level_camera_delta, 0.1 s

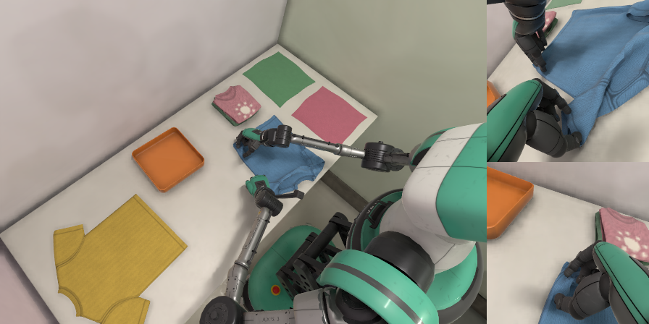R 89 972 562, -27 95 -18, -56 0 83, 17, tips 15 24 124, 15 69 125, 6 43 74, -9 40 65, -21 39 59. L 159 970 384, 7 100 1, 20 0 -98, 18, tips 16 -24 124, 15 -70 125, 6 -43 74, -10 -40 66, -22 -39 59. Base. Camera 992, 9 88 46, 100 -10 0

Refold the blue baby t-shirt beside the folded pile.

R500501500500500500501t500500500i500500500m500500500r500500499l500500500 L500502500500500500496t500496499i501505499m500500499r500500499l500500500 B500500500
